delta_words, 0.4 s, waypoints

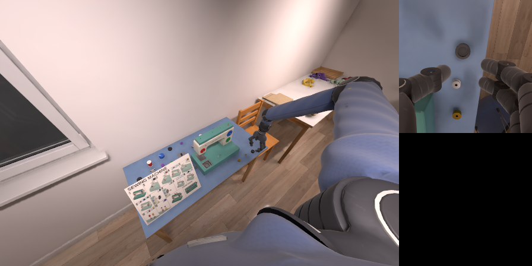R 481 914 732, 0 100 0, 59 0 -81, 43, tips 0 -33 176, 15 32 178, -15 32 178. Base. Head -20 45. Camera 1746, 0 71 70, 100 0 0

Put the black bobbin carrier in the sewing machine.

R right 8 down 45 away 17 open 1t500500500i500500500m500500500
